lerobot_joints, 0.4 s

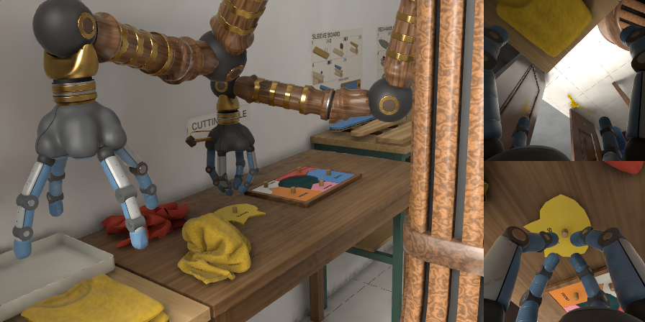R joints 16 10 -40 95 7 -102 95, 569 -75 81, 0 0 -100, 33 -94 0, 32, tips 0 -26 179, 26 0 179, 0 26 178, -25 0 179. L joints -28 50 111 133 -47 -104 -17, 302 517 241, 0 0 -100, 0 -100 0, 195, tips 0 110 179, 110 0 179, 0 -110 179, -110 0 179. Torso joints 524. Base. Camera -351 898 514, 65 -72 -26, -75 -66 -6
{"right_j1.pos": 16.4, "right_j2.pos": 9.9, "right_j3.pos": -40.4, "right_j4.pos": 95.0, "right_j5.pos": 6.7, "right_j6.pos": -102.4, "right_j7.pos": 95.5, "right_grip.pos": 17, "right_thumb_x.pos": 0.0, "right_thumb_y.pos": -25.9, "right_thumb_z.pos": 178.5, "right_index_x.pos": 25.7, "right_index_y.pos": 0.0, "right_index_z.pos": 178.7, "right_middle_x.pos": 0.5, "right_middle_y.pos": 26.0, "right_middle_z.pos": 178.5, "right_ring_x.pos": -25.4, "right_ring_y.pos": 0.2, "right_ring_z.pos": 178.8, "left_j1.pos": -28.1, "left_j2.pos": 50.0, "left_j3.pos": 111.1, "left_j4.pos": 133.3, "left_j5.pos": -47.3, "left_j6.pos": -103.8, "left_j7.pos": -17.5, "left_grip.pos": 100, "left_thumb_x.pos": 0.0, "left_thumb_y.pos": 109.7, "left_thumb_z.pos": 178.9, "left_index_x.pos": 109.8, "left_index_y.pos": 0.0, "left_index_z.pos": 178.8, "left_middle_x.pos": 0.0, "left_middle_y.pos": -109.8, "left_middle_z.pos": 178.8, "left_ring_x.pos": -109.8, "left_ring_y.pos": 0.0, "left_ring_z.pos": 178.8, "t1.pos": 524.2, "forward.pos": 0.0, "left.pos": 0.0, "turn_left.pos": 0.0}

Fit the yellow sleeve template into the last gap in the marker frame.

{"right_j1.pos": 16.4, "right_j2.pos": 9.8, "right_j3.pos": -40.3, "right_j4.pos": 94.2, "right_j5.pos": 6.6, "right_j6.pos": -101.5, "right_j7.pos": 95.3, "right_grip.pos": 17, "right_thumb_x.pos": 0.0, "right_thumb_y.pos": -25.2, "right_thumb_z.pos": 178.6, "right_index_x.pos": 26.4, "right_index_y.pos": 0.1, "right_index_z.pos": 178.2, "right_middle_x.pos": 0.5, "right_middle_y.pos": 26.1, "right_middle_z.pos": 178.4, "right_ring_x.pos": -25.4, "right_ring_y.pos": 0.2, "right_ring_z.pos": 178.2, "left_j1.pos": -28.1, "left_j2.pos": 50.0, "left_j3.pos": 111.1, "left_j4.pos": 133.3, "left_j5.pos": -47.4, "left_j6.pos": -103.8, "left_j7.pos": -17.5, "left_grip.pos": 100, "left_thumb_x.pos": 0.0, "left_thumb_y.pos": 109.7, "left_thumb_z.pos": 178.9, "left_index_x.pos": 109.8, "left_index_y.pos": 0.0, "left_index_z.pos": 178.8, "left_middle_x.pos": 0.0, "left_middle_y.pos": -109.8, "left_middle_z.pos": 178.8, "left_ring_x.pos": -109.8, "left_ring_y.pos": 0.0, "left_ring_z.pos": 178.8, "t1.pos": 524.2, "forward.pos": 0.1, "left.pos": -0.1, "turn_left.pos": 0.0}
